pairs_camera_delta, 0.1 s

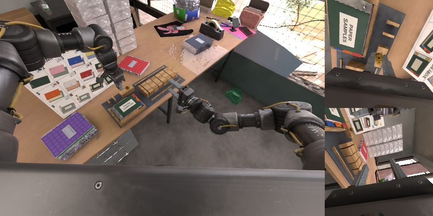R 45 -111 647, -66 -64 39, 0 -52 -85, 60. L -248 -122 735, 0 52 86, -74 -57 34, 20. Base. Camera 1428, 0 -52 -85

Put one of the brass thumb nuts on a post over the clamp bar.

R: position x=+0 y=+0 z=+0 | L: position x=+8 y=+53 z=-38 rotation rx=-0.6 ry=-6.1 rz=-10.4 grip=-20
